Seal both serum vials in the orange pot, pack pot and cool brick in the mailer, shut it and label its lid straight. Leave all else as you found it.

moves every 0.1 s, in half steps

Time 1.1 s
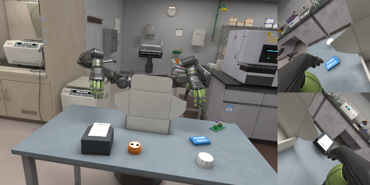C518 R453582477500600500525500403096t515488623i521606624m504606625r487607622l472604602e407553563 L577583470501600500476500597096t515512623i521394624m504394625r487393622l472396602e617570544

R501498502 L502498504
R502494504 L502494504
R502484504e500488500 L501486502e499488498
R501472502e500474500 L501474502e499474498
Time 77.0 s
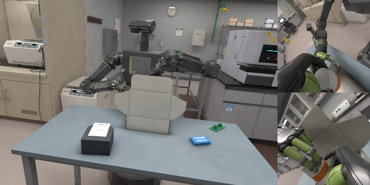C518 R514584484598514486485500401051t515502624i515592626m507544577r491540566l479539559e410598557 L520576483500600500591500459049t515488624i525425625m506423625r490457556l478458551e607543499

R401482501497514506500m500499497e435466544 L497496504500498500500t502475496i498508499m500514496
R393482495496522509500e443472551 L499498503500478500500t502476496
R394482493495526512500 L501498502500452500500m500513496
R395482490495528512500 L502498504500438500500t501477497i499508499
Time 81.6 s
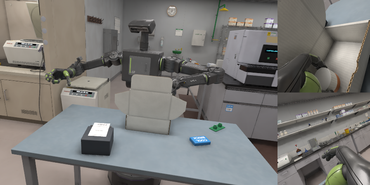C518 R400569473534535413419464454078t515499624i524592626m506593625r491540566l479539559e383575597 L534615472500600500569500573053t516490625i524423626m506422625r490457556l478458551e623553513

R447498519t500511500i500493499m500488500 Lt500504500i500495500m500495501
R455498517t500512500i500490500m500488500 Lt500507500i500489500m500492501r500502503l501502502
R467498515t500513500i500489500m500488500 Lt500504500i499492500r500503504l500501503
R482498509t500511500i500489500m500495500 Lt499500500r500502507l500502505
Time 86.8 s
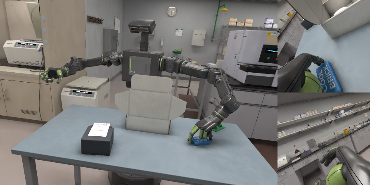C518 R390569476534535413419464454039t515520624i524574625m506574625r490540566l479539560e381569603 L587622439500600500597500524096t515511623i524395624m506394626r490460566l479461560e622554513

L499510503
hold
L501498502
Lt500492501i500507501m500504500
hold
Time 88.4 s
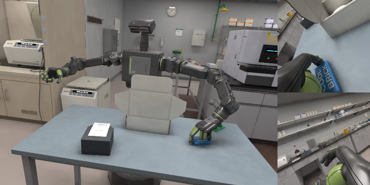C518 R390569476534535413419464454039t515520624i524574625m506574625r490540566l479539560e381569604 L587623439500600500597500524085t515502625i524402626m506403625r490460562l479460556e622554512

Li499516502r500500497l501500498
L499492503r500500497l500500498
L498472505500498500500
L499452514500496500500r500499497l500500498
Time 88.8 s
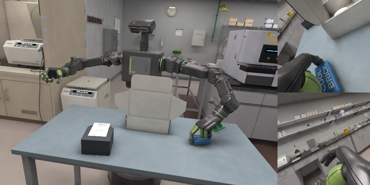C518 R390569476534535413419464454039t515520624i524574625m506574625r490540566l479539560e381569604 L587619440500600500597500525085t515502625i524402626m506403625r491460559l479460554e623554513

L494448544498488501500
L488454572501480502500
R500498504 L481456587501472502500r499499499l500499499
L472454587500468500500
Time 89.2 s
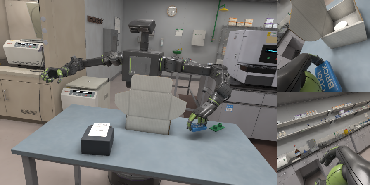C518 R390569476534535413419464454039t515520624i524574625m506574625r490540566l479539560e381569604 L584610455500600500591500541085t515502625i524402626m506403625r490459557l479460552e633550528

L458452579500466500500
L446450565501464502500m499517499r500499499l500499499
L437452552503464501500
L429456542503464501500
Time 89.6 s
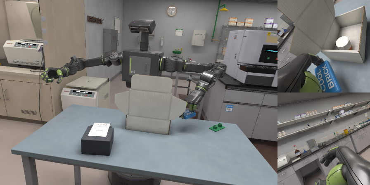C518 R390569476534535413419464454039t515520624i524574625m506574625r490540566l479539560e381569603 L573599468501600499577500563085t515502625i523402626m506403625r490458556l478458551e638549541

L420464533501464502500
L411470529501464502500
L405476521503464501500
Re500500500 L400484517503464501500e461490410
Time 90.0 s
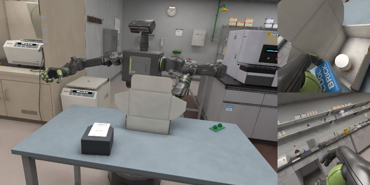C518 R390569476534535413419464454039t515520624i524574625m506574625r490540566l479539560e381569603 L553594474500600500558500582085t515502625i523402626m506403625r490458556l478458551e635549533

L397492511501464502500
L396496508498464501500
L396502508501466502500
L397504507501466502500
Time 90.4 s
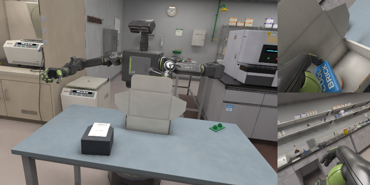C518 R390569476534535413419464454039t515520624i524574625m506574625r490540566l479539560e381569603 L530594476500600500535500594085t515502625i523402626m506403625r490458556l478458551e619546509

L396506505500464500500
L402508502500466500500e370492413
L427532495501476502500e406506446
L459560490501486502500
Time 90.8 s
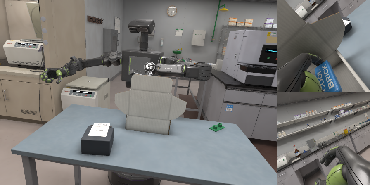C518 R389570476534535413419464454039t515520624i524574625m506574625r490540566l479539560e381569604 L511600475500600500514500599085t515502625i523402626m506403625r490458556l478458551e593545491

L486580491
L502586495
L504578498498500501500
L502560499e496528500
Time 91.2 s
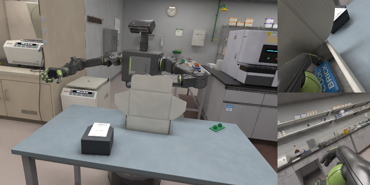C518 R390569476534535413419464454039t515520624i524574625m506574625r490540566l479539560e381569604 L511617474500600500513500599085t515502625i523402626m506403625r490458556l478458551e590555490

L501540502e496516500
L501524502
L503512501
L503502501
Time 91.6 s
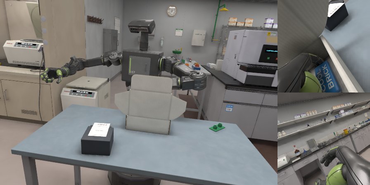C518 R390569476534535413419464454039t515520624i524574625m506574625r490540566l479539560e381569604 L510622474500600500513500599085t515502625i523402626m506403625r490458556l478458551e589558490

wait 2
Lt500483501i500508501m500509500
Lt500499500i500500501m500500501
Lt500502500i500498500m500498500
Lt500503500i500497500m500496500
Lt500502501i500499500m500496500
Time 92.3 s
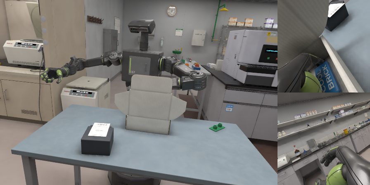C518 R390569476534535413419464454039t515520624i524574625m506574625r490540566l479539560e381569603 L510622474500600499513501599092t514507624i523398626m506402626r490458556l478458551e589558490

hold
Lm500496500
Lm500496499
L503488501
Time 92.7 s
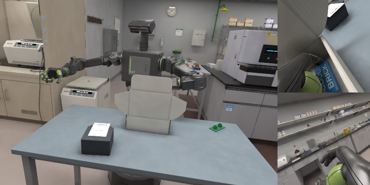C518 R390569476534535413419464454039t515520624i524574625m506574625r490540566l479539560e381569603 L510622474500600499513501599096t515508624i524397625m506398625r490458556l478458551e589558490

L503464501
L504440503
L504430507i500502501m500499500
L508422511t500489500i500511500m501513501r500502510l501503508e507456501
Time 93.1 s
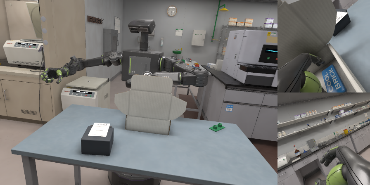C518 R390569476534535413419464454039t515520624i524574625m506574625r490540566l479539560e381569604 L511609475500600500513500599094t515507625i524399626m506397625r490458556l478459551e590553490

L516412514e514448506
L536412513t500491499i500508499m500512500
L560422507t500492499i500509499m500512499l500500502
L578434502t500489500i500511500m500512500
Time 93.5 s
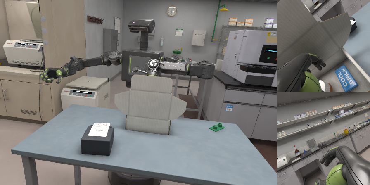C518 R390569476535535413419464454039t515520624i524574625m506574625r490540566l479539560e381569604 L520592476500600499513501599063t515493624i523414625m506415625r490460566l479461559e598544493

L586436500t500487500i500512500m500512500
L588436499t500489500i500512500m500511500
L588438499t500491500i500505500m500505500
L587440493t500498500i500505500m500504500
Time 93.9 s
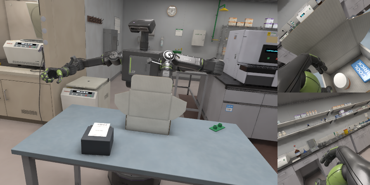C518 R390569476535535413419464454039t515520624i524574625m506574625r490540566l479539560e381569604 L539578475500600500513501599038t515479624i523425625m506427625r490460566l479461559e616541507

L586440486t500498500i500503500
L581442473t500498500m500503500
L575446458t500498500m500501500
L559454440t501496499i500502499m500502499
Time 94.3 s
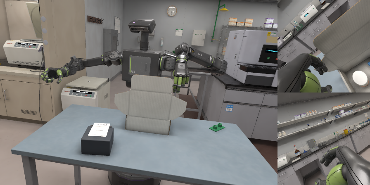C518 R390569476534535413419464454039t515520624i524574625m506574625r490540566l479539560e381569603 L554567469500600500512500599034t515478624i523428625m506429625r490460566l479461559e627541519

L537464420t501500500i500501500m500499500
L514478407t500501500m500499500e474484468
L490492401i500499500
L475500402
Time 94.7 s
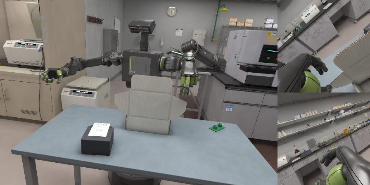C518 R390569476534535413419464454039t515520624i524574625m506574625r490540566l479539560e381569603 L558562449500600500512500599034t515478624i523429625m506429625r490460566l479461559e622539513

L464508406
L456514408
L450516409
L449516416e430492449
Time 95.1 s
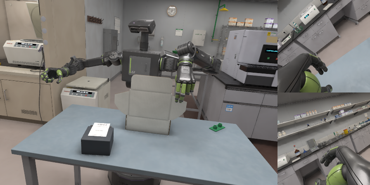C518 R390569476534535413419464454039t515520624i524574625m506574625r490540566l479539560e381569604 L547566426500600501513499599034t515478624i523429625m506429625r490460566l479461559e608538500

L450516427498500501500e431494455
L457512441e437494463
L467510459e453500475
L481504476
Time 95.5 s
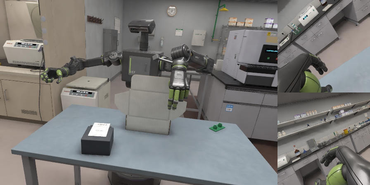C518 R390569476534535413419464454039t515520624i524574625m506574625r490540566l479539560e381569604 L539568414500600501513499599034t515478624i523429625m506429625r490460566l479461559e595536493

L491502491
hold
hold
hold
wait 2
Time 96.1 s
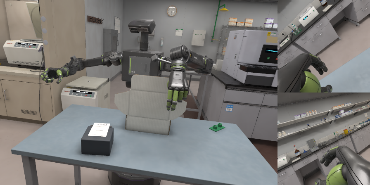C518 R390569476534535413419464454039t515520624i524574625m506574625r490540566l479539560e381569604 L538568414500600500512500599034t515478624i523429625m506429625r490460566l479461559e594537492

L504498503
hold
L503498501
hold
hold
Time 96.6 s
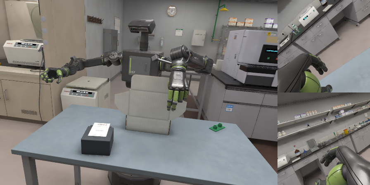C518 R390569476534535413419464454039t515520624i524574625m506574625r490540566l479539560e381569604 L538569413500600500513500599034t515478624i523429625m506429625r490460566l479461559e594537492

B499501501
B493505507
B481513517
B468521528
